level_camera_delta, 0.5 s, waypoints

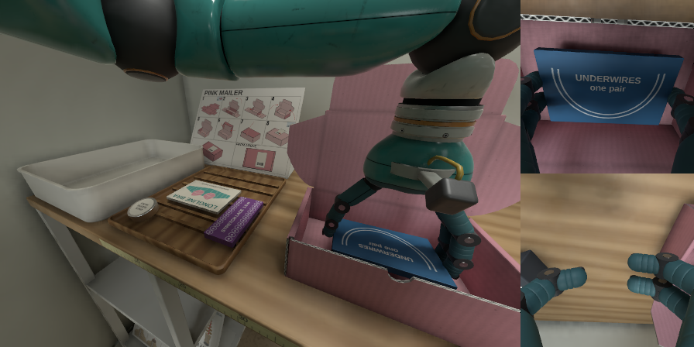R 399 74 40, 5 97 24, -97 -1 24, 36, tips 0 -27 129, 12 26 131, -12 26 131. L 168 182 180, 1 100 2, -91 0 41, 119, tips 0 69 146, 12 -67 147, -12 -68 147. Base. Head 24 24. Camera 239, 0 41 91, 100 0 0

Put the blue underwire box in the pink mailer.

R500500500500500500501t500500500i500500500m500500500 L499536500500500500485t500488502i500516503m500509502 B500500500 E500500
